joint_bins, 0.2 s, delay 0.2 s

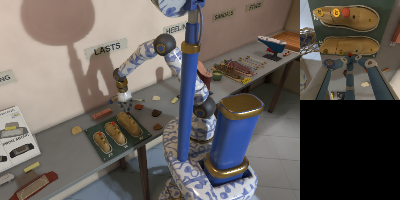R joints -45 30 3 104 -5 48 58, 371 330 142, 1 -4 -100, 99 -13 1, 0, tips 0 -6 145, 7 4 146, -7 4 146. Torso joints 535. Base. Camera -599 425 922, 78 -20 -59, -28 -96 -5

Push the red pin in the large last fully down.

128 129 128 128 128 126 128 0 128 128 128 128 128 128 128 128 128 128 128 128 128
